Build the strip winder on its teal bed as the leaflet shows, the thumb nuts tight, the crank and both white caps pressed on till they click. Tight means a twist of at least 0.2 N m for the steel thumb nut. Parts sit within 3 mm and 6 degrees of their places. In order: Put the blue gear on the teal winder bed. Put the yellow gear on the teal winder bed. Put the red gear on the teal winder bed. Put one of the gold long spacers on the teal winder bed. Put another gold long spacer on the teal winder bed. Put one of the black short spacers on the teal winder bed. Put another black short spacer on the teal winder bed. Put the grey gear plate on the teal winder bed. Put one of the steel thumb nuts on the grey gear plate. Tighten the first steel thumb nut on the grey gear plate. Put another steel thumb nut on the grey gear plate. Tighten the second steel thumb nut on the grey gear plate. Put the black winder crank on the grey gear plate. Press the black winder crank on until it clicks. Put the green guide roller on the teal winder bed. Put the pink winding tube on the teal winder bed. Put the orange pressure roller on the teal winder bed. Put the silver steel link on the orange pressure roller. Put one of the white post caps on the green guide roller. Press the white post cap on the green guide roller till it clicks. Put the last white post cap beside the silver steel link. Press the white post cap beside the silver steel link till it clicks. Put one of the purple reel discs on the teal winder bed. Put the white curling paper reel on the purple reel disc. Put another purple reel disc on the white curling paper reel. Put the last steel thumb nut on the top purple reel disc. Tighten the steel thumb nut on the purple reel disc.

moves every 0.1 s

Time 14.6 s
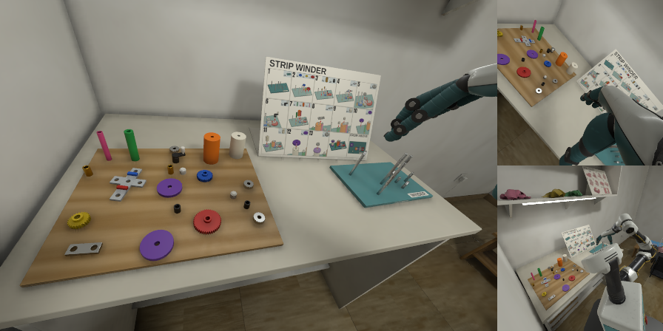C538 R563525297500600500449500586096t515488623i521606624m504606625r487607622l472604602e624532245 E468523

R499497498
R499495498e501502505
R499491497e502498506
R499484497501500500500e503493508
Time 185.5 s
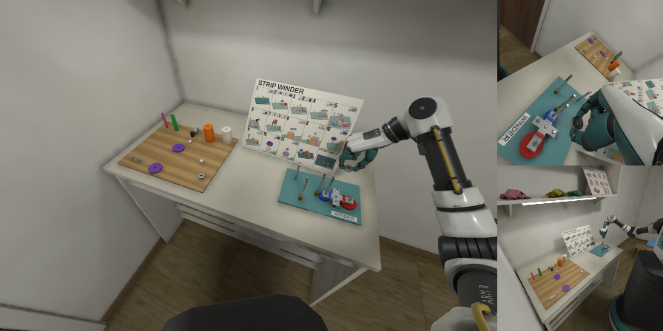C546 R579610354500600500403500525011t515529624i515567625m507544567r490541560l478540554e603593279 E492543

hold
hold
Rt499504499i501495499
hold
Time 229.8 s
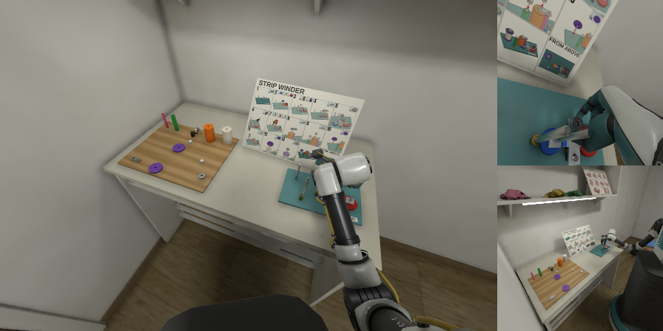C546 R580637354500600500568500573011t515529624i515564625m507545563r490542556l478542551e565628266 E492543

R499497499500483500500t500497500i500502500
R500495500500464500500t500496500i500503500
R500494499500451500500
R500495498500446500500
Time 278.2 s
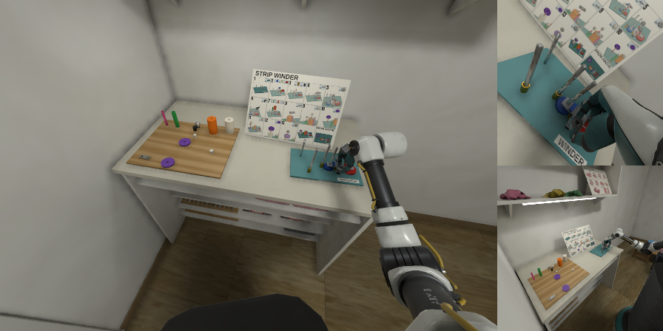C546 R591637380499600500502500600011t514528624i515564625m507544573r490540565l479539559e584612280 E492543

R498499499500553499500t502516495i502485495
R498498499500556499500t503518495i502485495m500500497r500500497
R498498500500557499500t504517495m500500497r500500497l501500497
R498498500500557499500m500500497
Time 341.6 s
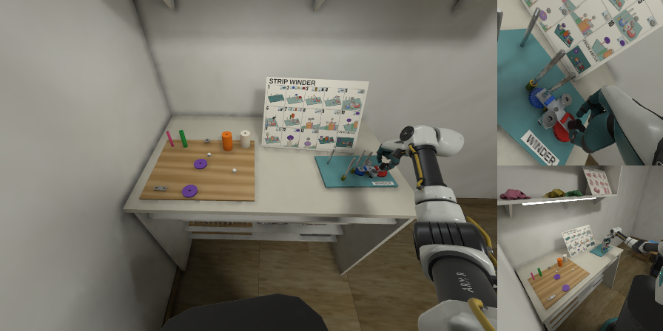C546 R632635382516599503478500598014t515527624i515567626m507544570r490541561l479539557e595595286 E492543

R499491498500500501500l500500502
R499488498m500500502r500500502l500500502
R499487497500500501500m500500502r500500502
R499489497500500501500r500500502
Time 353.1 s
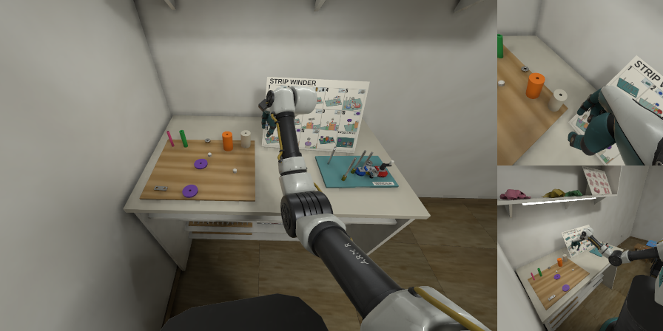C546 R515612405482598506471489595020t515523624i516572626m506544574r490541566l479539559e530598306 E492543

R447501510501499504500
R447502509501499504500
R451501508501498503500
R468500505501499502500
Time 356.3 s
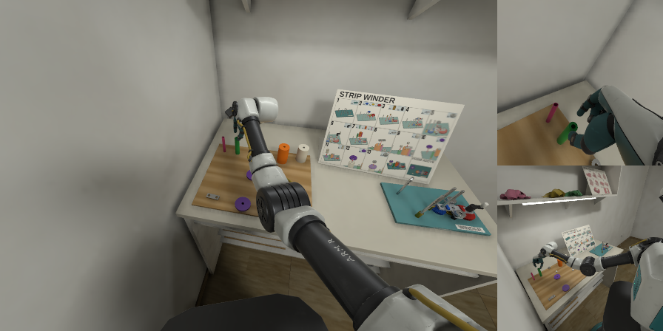C546 R489622410476597506469486594017t515524624i516569625m506544574r490540565l479539559e518592307 E492543

R499514498t499499500i499501500m500500501r500500501
R499509498
R499503499t500498501
hold
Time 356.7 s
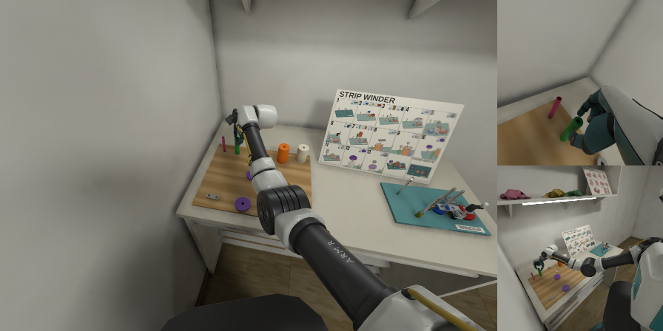C546 R488627410476597506469486594018t515524624i515570625m506544574r490540566l479539559e518593306 E492543

R500498499
hold
Rt500506500i500496500
hold
Rt500506500i500496500
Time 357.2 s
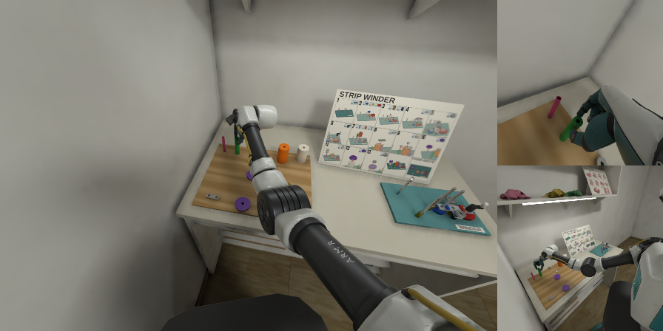C546 R489627410476597506469486594012t515528625i515567625m506544574r490540566l479539559e518593306 E492543

Rt500505500i500496500
Rt500504500i500496500
Rt500505500i500496500
Rt500505500i500496500
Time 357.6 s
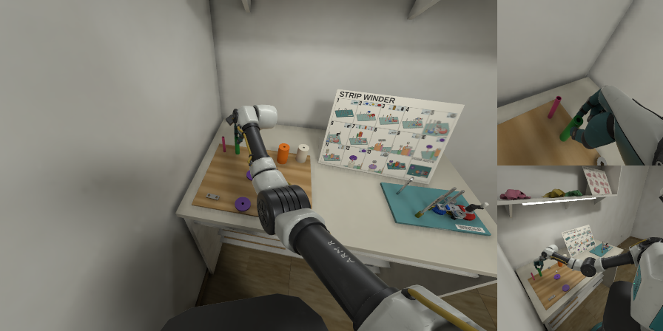C546 R489627410476597506469486594007t515532625i515564626m506544574r490540566l479539559e518593306 E492543

Rt500502499i500498499
Rt500506498i501493498m500500498r500500498l500500499
Rt501509497i502490497m500500497r500500497l500500497
R499495499t501510497l501500497
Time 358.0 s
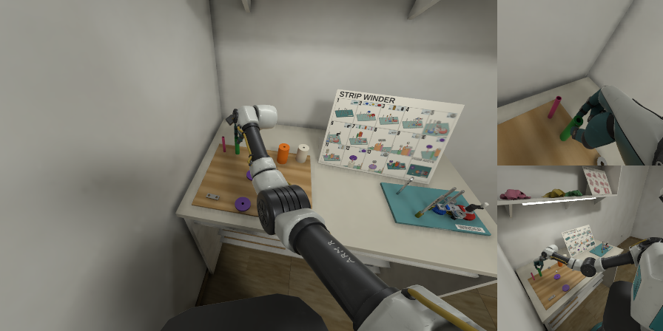C546 R489627410476597506469486594005t515533624i516562625m506544572r490540564l479539557e518593306 E492543

R499482499t501510497m500500497r500500497
R501467498m500500497r500500497l501501497
R510459496m500500497
R522463494m500500497r500500497
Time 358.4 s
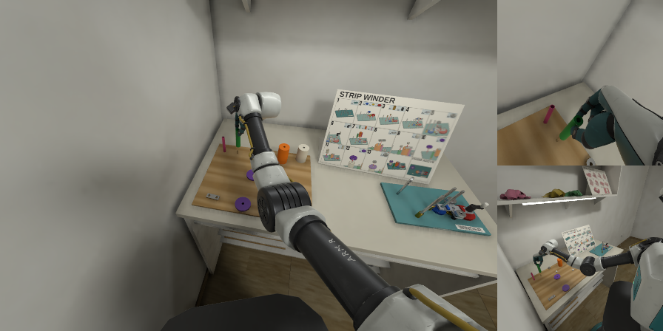C546 R492615409476597507469486594005t515533624i516562625m506544569r490540561l479540554e518591307 E492543

R537472492m500500497r500500497l500500498
R548482490500499500500
R553488488m500500497r500501497l500501498
R554488489
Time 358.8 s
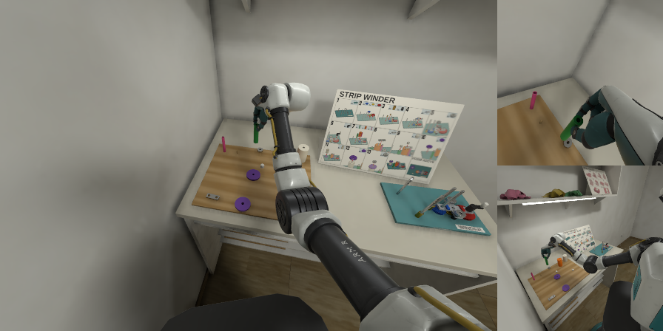C546 R511608405476597507468486594005t515534624i516563625m506544566r491541558l479540552e529596307 E492543

R554488489t502510497m500500497l500501499
R553488488499499500500m500501498r499501499
R553488488
R553488489500499500500
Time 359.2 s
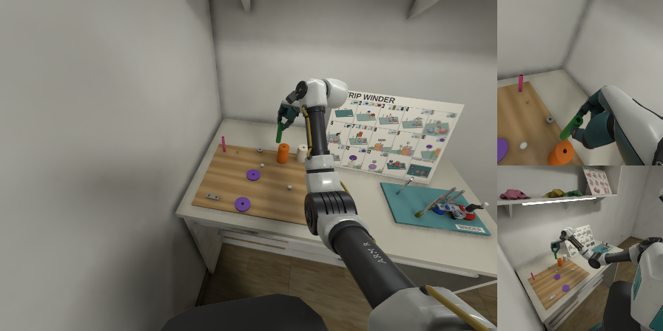C546 R534603401476597506467486594005t515534624i516563625m506545563r490542557l479541551e545599307 E492543

R554488488
R554488488r500502499l500501499
R553487489500499500500
R553487489
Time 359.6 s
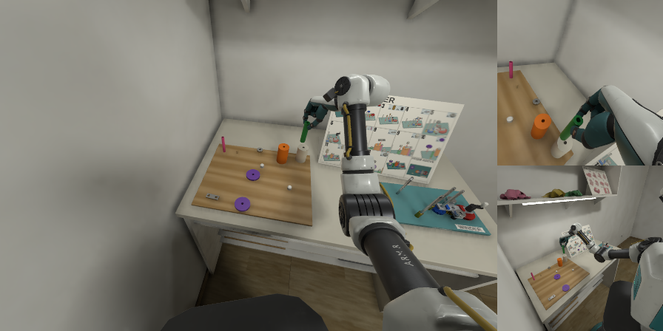C546 R556599397476597506466486593005t516534624i516563625m506545563r490543556l478542550e564597305 E492543

R553488488
R554488488
R553488488499499500500
R553487489
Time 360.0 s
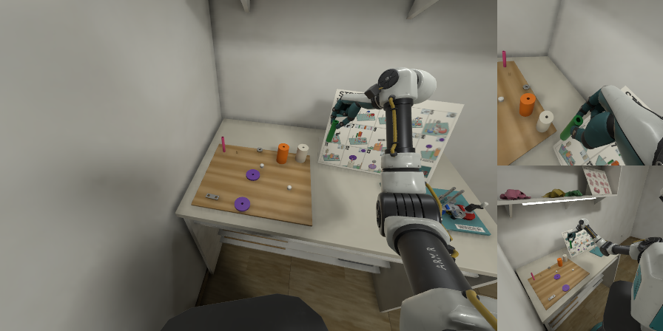C546 R579595393476597505465486593005t516534624i516563625m506545563r490543556l478542550e581591301 E492543

R552487489
R549488489
R531492492
R511496496
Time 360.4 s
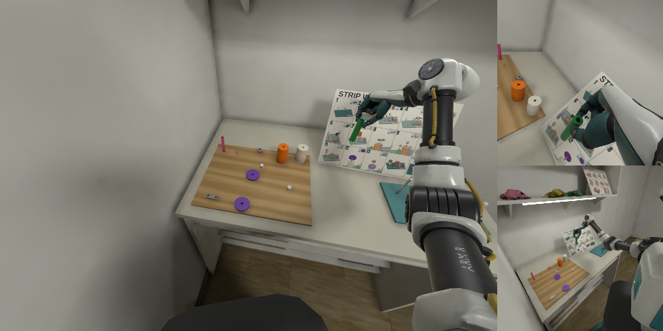C546 R595592389476597505465486593005t516534624i516563625m506545563r490543556l478542550e590583299 E492543

hold
hold
hold
hold
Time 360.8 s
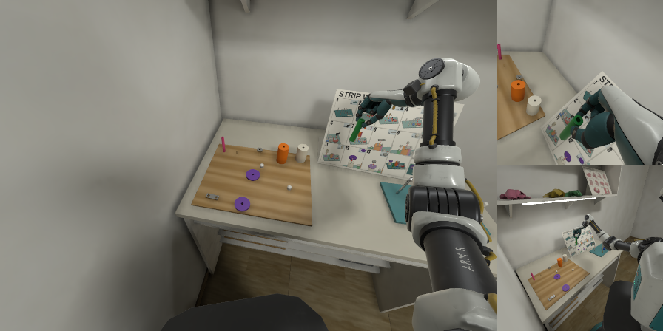C546 R595592389476597505465487593005t516534624i516563625m506545563r490543556l478542550e591583298 E492543

B499500496
B495501484
R499498498501500500500 B489502466
B484503450
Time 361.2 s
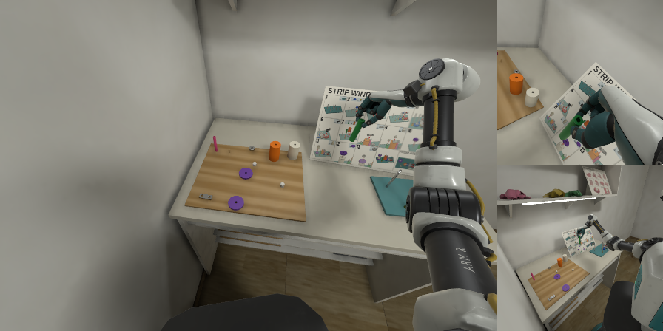C547 R596592389476597505465486593005t516534624i516563625m506545563r490543556l478542550e590583299 E492543

B481504439
B479505433
B479504433
B481504439
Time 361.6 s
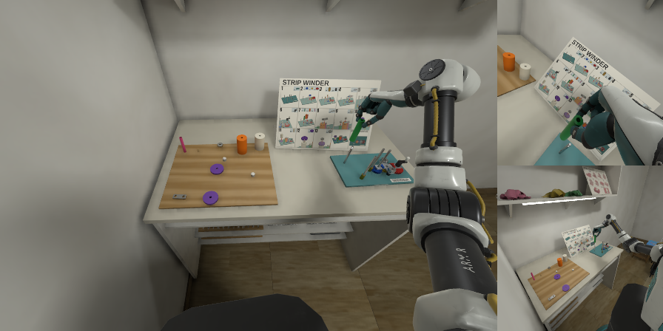C546 R595591390476597506465486593005t516534624i516563625m506545563r490543556l478542550e589583302 E492543

B484503450
B489502464
B495501482
hold
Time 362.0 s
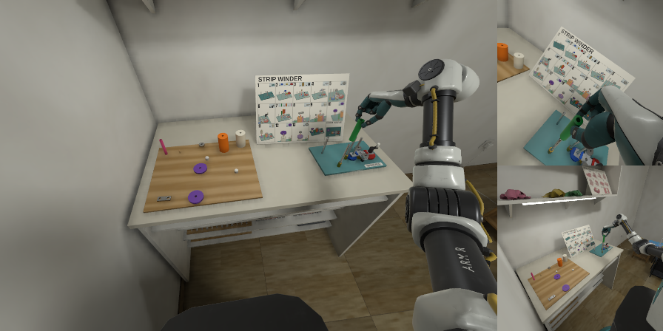C546 R595591390476597506465485593005t516534624i516563625m506545563r490543556l478542550e590583299 E492543

hold
hold
hold
hold
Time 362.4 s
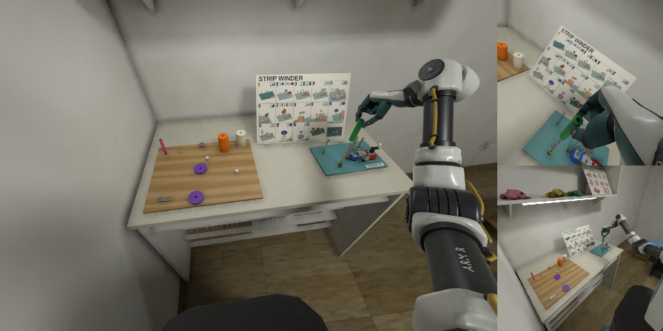C546 R595592389476597506465486593005t516534624i516563625m506545563r490543556l478542550e591583298 E492543

hold
hold
hold
hold
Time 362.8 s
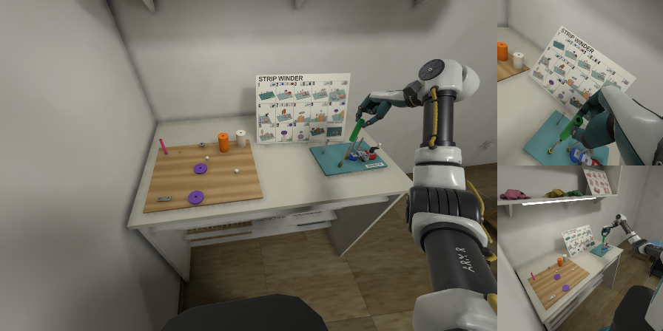C546 R595592390476597506465486593005t516534624i516563625m506545563r490543556l478542550e591583298 E492543

hold
R499501496t503509497
R500505495499500500500
R500507496
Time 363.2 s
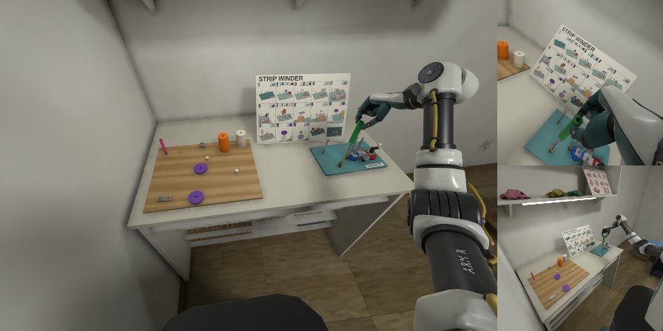C546 R596594389476597505465487593006t517533624i516563625m506545563r490543556l478542550e592584297 E492543

R499506498
R499506499
R499506499t500509497
R499504498
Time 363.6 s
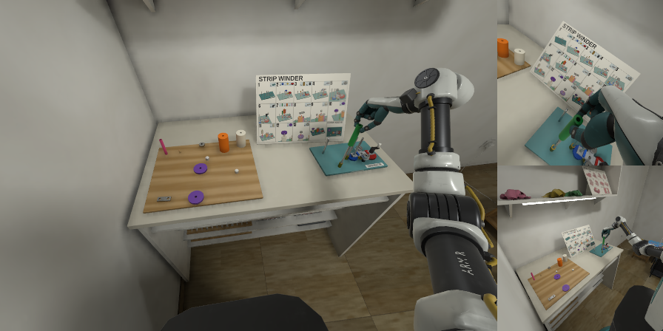C546 R596597389476597505465487593005t517534624i516563625m506545563r490543556l478542550e592585296 E492543

hold
hold
hold
R499513499
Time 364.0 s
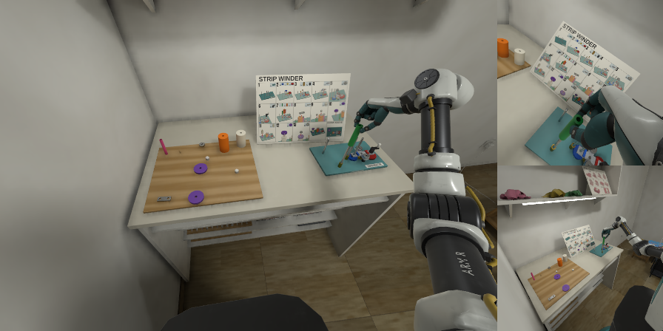C546 R596597389476597505465486593005t517534624i516563625m506545563r490543556l478542550e592586296 E492543

R499526499
R499534499
R499534499t499508498i501490497
R499535498
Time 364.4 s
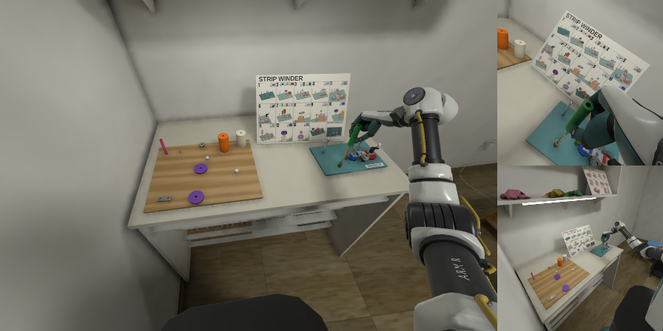C546 R596610389476597505465487593005t517534624i516563625m506545563r490543556l478542550e592590294 E492543

R499534498
R498523499
R498513498
R498504497
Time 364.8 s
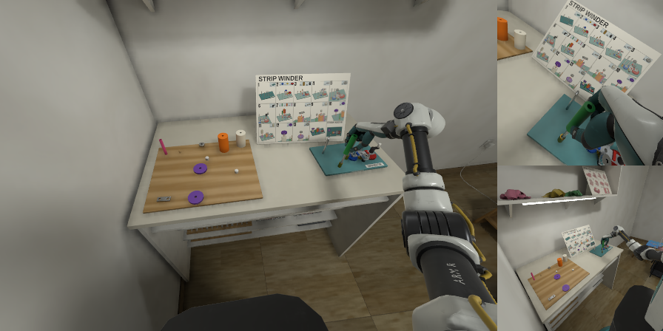C546 R596619389476597505465487593005t516534624i515563625m506545563r490543556l478542550e591594291 E492543

hold
hold
hold
R499501498500506500500
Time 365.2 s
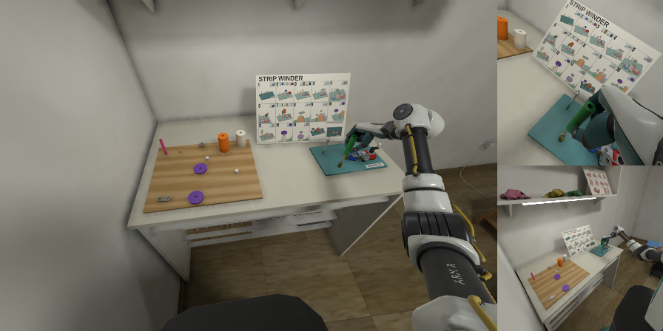C546 R596620389476597505466487593005t515534624i515563625m506545563r490543556l478542550e591594291 E492543

R498504497500513500500
R498505497500516500500
R498505497500516500500
R498509497500515502500
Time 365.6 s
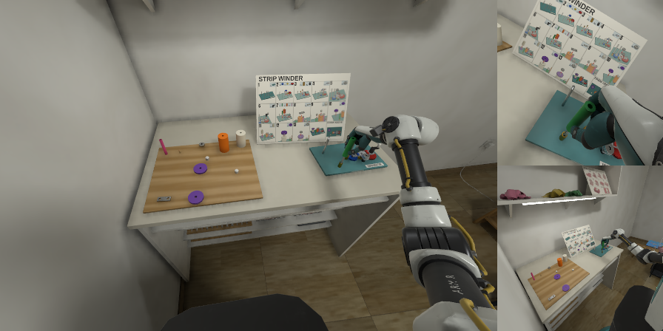C546 R596623388477597510487487598005t515534624i515563625m506545563r490543556l478542550e592600286 E492543

R498513498500514503500
R498516498500509502500
R498516498500504501500
R498513499
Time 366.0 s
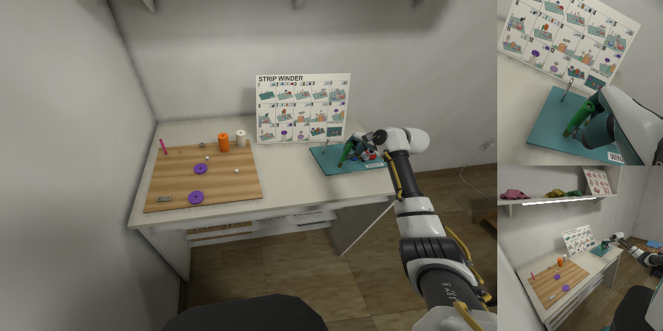C546 R596630388476596512498487599005t515534624i515563625m506545563r490543556l478542550e591604282 E492543

R498509499
R498504498
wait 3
Rt501504499i501495499
Rt501500500i500499500
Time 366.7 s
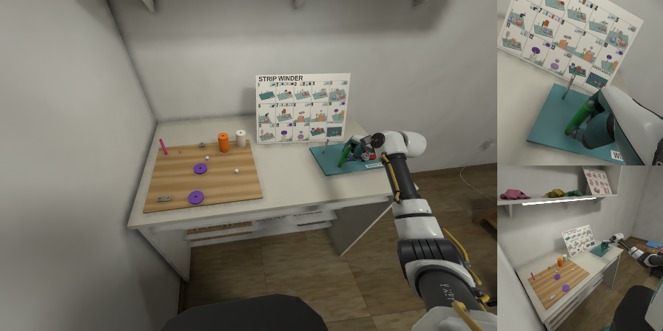C546 R595632388476596512498487599005t515534624i515564625m506545563r490543556l478542550e591605281 E492543

Rt500498500i500502500
Rt500495500i500504500
Rt500496500
hold
